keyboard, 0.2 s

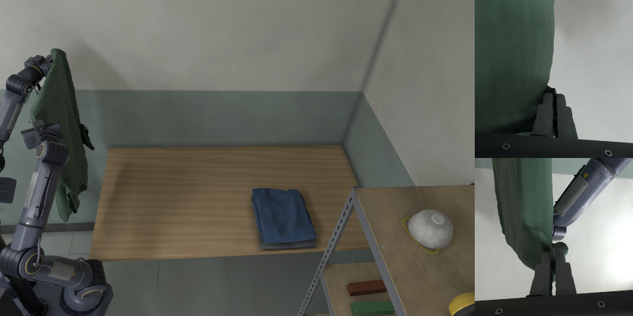R -603 879 1019, -56 17 81, -82 0 -57, 4. L -679 881 1450, 30 -5 95, -96 0 30, 3. Base. Camera 1603, 6 70 72, 100 -8 0

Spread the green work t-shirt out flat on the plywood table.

R> x4 L> x3
